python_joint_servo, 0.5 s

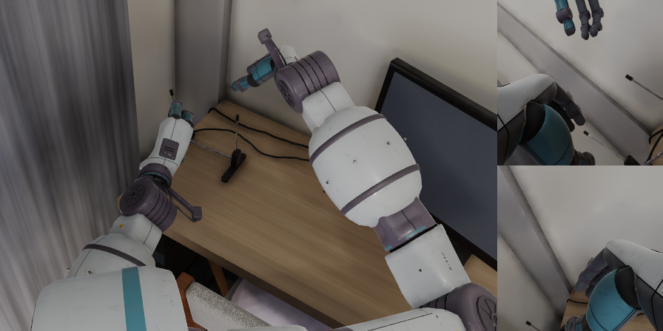R joints 38 61 -2 109 45 -58 87, 764 -486 309, 53 51 -67, 67 -74 -3, 42, tips 21 27 153, 30 89 155, 6 89 154. L joints 37 -25 -30 80 -70 -18 38, 788 -333 159, 85 -9 -52, -45 38 -81, 46, tips 22 -25 153, 30 -91 155, 6 -91 154. Torso joints 476. Camera -83 -207 944, 67 -24 -71, -25 -96 9
right.servo_j([0.657, 1.068, -0.043, 1.910, 0.791, -1.020, 1.518])
right.gripper.move(0.042)
right.move_thumb(0.021, 0.027, 0.153)
right.move_index(0.030, 0.089, 0.155)
right.move_middle(0.006, 0.089, 0.154)
left.servo_j([0.646, -0.429, -0.532, 1.395, -1.230, -0.316, 0.661])
left.gripper.move(0.046)
left.move_thumb(0.022, -0.025, 0.153)
left.move_index(0.030, -0.091, 0.155)
left.move_middle(0.006, -0.091, 0.154)
torso.move(0.476)

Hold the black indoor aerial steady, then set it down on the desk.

right.servo_j([0.806, 1.040, -0.173, 1.836, 0.816, -1.068, 1.398])
right.move_thumb(0.022, 0.027, 0.153)
right.move_middle(0.006, 0.090, 0.154)
left.servo_j([0.779, -0.352, -0.642, 1.409, -0.730, -0.532, 0.351])
left.gripper.move(0.045)
left.move_index(0.030, -0.091, 0.154)
